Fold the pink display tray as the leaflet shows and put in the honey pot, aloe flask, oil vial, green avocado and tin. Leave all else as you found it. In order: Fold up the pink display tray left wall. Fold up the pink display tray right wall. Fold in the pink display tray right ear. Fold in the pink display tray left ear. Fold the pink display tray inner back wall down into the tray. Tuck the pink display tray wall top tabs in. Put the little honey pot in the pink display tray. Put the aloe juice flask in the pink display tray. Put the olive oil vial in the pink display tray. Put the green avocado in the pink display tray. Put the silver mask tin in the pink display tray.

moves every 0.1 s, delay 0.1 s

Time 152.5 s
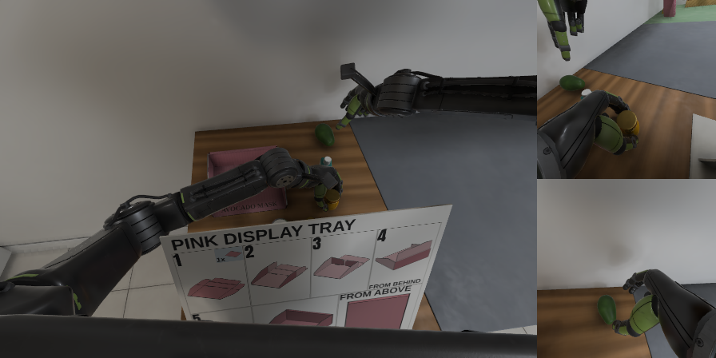C556 R556610376468592520538493592061t515509625i524585626m506585625r490540566l478539560e612538293 L547639327535589472439500421037t515480624i524429625m506427625r490460564l479461557e444606293 E502556

Li499509498m500510497r500500497l501499498
Lr500500497l501500498
L500499499r500500497l500500498
Lr500500497l500500498
hold
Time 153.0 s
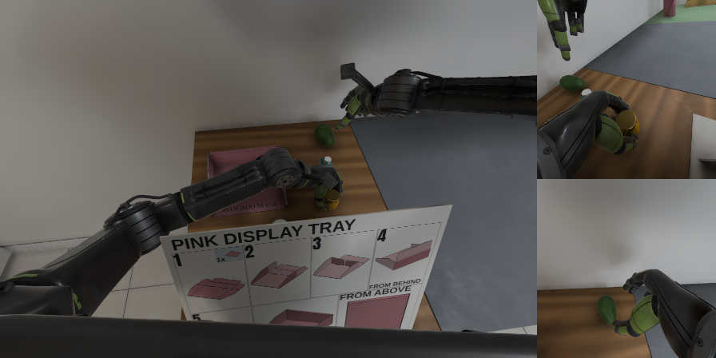C556 R556610376468592520538493592061t515509625i524585626m506585625r490540566l478539560e613538293 L547639327535589472439500421037t515480624i524429625m507427625r490460560l479460555e444606293 E502556

Lm499510498r500499497l500499498
L499492499
L499479499
L498465500r499499499l500499499e499487513
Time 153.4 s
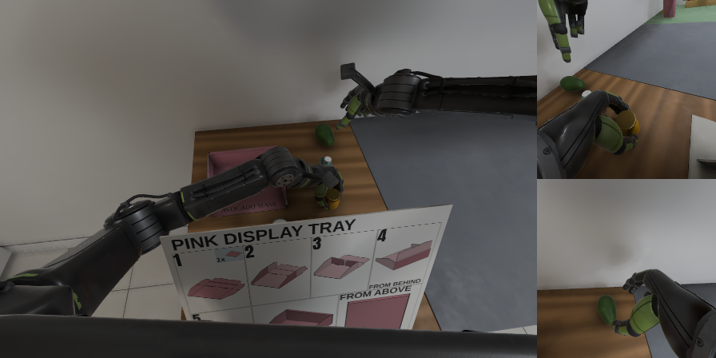C556 R556610376468592520538493592061t515509625i524585626m506585625r490540566l478539560e612538292 L547636327535589473439500421037t515480624i524429625m506427626r490459557l479459552e444605294 E502556

L497454499e499482516
L490454499500498500500t502479495i499510498m500511496r500499499l500499499e495484513
L480461500500494500500t502476494i499511498m500512496r500499499e488489508
L468474502500489500500t502474493i499512497m500513495e478495500
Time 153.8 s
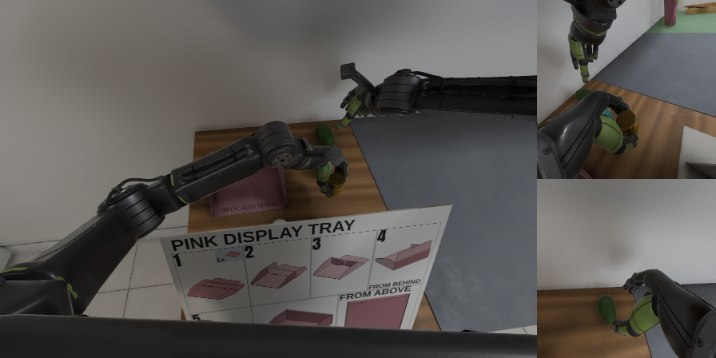C556 R556610376468592520538493592061t515509625i524585626m506585625r490540566l478539560e612538292 L543617328537589474443500418036t515480624i524429625m506427625r490458556l478458551e441599299 E502556

L459487503500485500500
L454496503500482500500i498512497
L452499503499482501500m500513496r500499500
L452499503499482501500
